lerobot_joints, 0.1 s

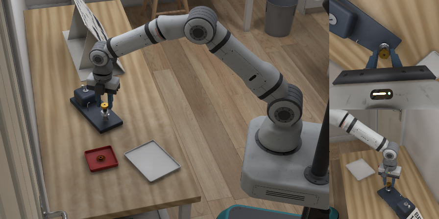R joints 0 43 78 0 59 93, 700 -1 93, 1 0 -100, -100 6 -1, 33. Torso joints 437. Camera 166 1500 1356, 16 -76 -63, -98 -21 1
{"j1.pos": 0.1, "j2.pos": 43.2, "j3.pos": 77.7, "j4.pos": 0.1, "j5.pos": 58.8, "j6.pos": 93.2, "grip.pos": 30, "t1.pos": 437.5}

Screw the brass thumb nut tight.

{"j1.pos": 0.1, "j2.pos": 43.2, "j3.pos": 77.7, "j4.pos": 0.2, "j5.pos": 58.7, "j6.pos": 93.6, "grip.pos": 38, "t1.pos": 437.5}
